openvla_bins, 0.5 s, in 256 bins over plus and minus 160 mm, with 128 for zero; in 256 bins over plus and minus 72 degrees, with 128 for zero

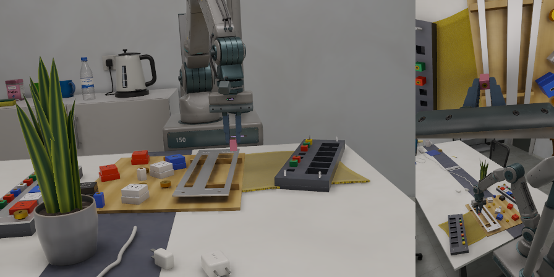R 67 -1 1141, 6 97 22, -99 4 13, 17. Base. Camera 355, -7 -97 -22

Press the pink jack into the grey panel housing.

207 138 82 129 147 132 0 128 128 128
